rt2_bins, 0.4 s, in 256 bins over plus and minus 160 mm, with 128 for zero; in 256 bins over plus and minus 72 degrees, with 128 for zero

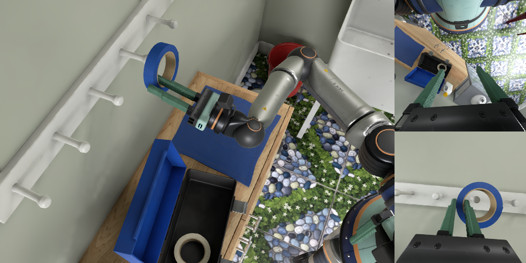R 492 -509 554, 70 -68 21, -70 -72 0, 19. L 284 -20 615, 0 0 -100, 0 100 0, 80. Camera 568 -1 1208, -16 -48 -86, -95 33 -1

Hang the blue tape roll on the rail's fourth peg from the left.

0 156 97 125 128 128 128 255 128 128 128 128 128 128 0
